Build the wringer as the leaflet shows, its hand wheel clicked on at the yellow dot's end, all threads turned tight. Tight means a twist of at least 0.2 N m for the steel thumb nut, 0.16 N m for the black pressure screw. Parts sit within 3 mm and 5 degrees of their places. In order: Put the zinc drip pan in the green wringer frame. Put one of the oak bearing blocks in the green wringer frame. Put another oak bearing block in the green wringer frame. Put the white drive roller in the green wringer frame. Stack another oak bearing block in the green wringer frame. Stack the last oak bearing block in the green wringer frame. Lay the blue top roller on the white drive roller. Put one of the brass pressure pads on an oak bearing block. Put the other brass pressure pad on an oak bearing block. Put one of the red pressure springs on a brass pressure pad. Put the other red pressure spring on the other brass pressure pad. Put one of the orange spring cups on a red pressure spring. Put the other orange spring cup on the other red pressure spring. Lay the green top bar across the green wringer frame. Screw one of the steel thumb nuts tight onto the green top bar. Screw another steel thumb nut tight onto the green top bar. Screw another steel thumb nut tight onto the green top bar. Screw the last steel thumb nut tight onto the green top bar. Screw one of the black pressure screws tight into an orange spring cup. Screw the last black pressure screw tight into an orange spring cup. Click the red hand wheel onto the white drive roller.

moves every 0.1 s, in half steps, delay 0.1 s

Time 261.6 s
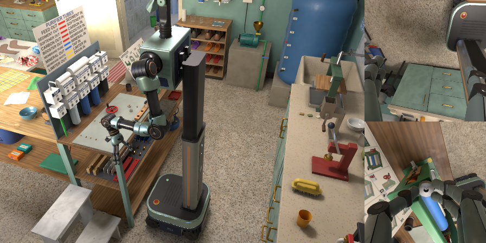C539 R454767810500600500585500447019t500482645i512519646m488516646e495701742 L412806552529592472538516591126t500575645i512426647m488426647e469744539

R502486497500378500500t500499500i500501500m500502500
R502490494500380500500t500498501m500503501
R502494494500384500500t500498501i500499500
R502496494500388500500
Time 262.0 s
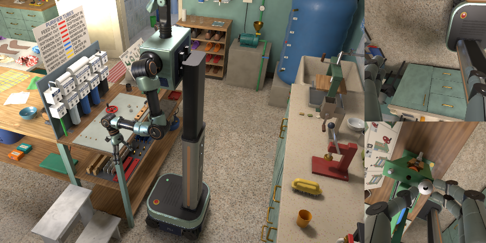C539 R454765809500600500595500531022t500480645i512521646m488518646e496700742 L412805552529592472538516591126t500575645i512426647m488426647e469744539

R502496497502386501500
R502496497502386501500
R503496495500384500500
R503498495500384500500
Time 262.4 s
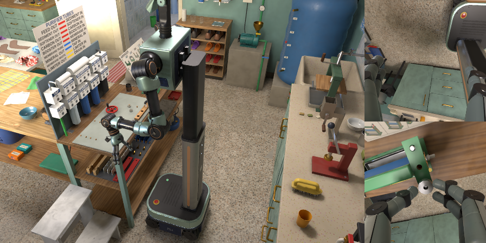C539 R455765809500600500539500592023t500480645i512520646m488519646e498700742 L412806552529592472538516591126t500575645i512426647m488426647e469744539

R504498498500384500500
R504496498500386500500
R504496498500388500500
R504496498500388500500t500503500i500496500m500497500
